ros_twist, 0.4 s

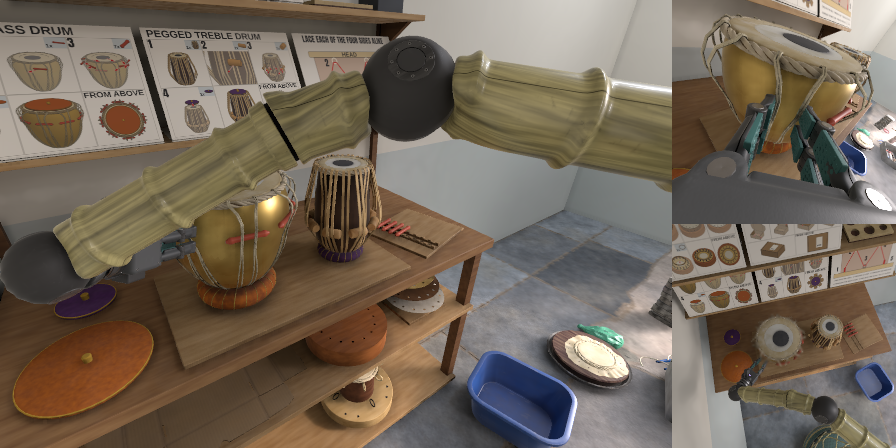R 974 -92 262, 19 -92 -34, -98 -20 -2, 31. Base. Camera 471 278 581, 38 -80 -46, -90 -43 1

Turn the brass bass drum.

twist: {linear: {x: -0.069, y: -0.024, z: -0.002}, angular: {x: -0.01, y: 0.04, z: 0.43}}
gripper: {position: 0.016}
cmd_vel: {linear: {x: 0.000, y: 0.000}, angular: {z: 0.000}}
